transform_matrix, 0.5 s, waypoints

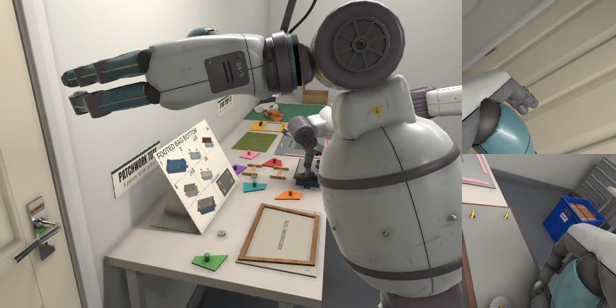R 621 -568 46, 0 -1 -100, -74 -68 0, 8, tips 23 37 133, 27 75 135, 9 56 79. L 839 366 588, 89 -45 -9, -43 -88 19, 119, tips 21 14 152, 30 -130 154, 6 -130 154. Base. Camera 608 736 636, 26 -89 -36, -96 -28 -1
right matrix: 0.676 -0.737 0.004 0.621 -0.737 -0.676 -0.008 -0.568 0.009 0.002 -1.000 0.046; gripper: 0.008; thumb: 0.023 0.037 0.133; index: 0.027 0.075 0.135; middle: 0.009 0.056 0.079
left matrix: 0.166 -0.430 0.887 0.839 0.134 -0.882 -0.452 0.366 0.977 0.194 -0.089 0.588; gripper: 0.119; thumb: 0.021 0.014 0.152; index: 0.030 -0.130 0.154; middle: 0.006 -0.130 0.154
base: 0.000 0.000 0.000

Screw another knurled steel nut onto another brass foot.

right matrix: 0.778 -0.628 0.006 0.623 -0.628 -0.778 -0.007 -0.569 0.009 0.002 -1.000 0.045; gripper: 0.010; thumb: 0.023 0.035 0.133; index: 0.027 0.076 0.135
left thumb: 0.021 0.013 0.152
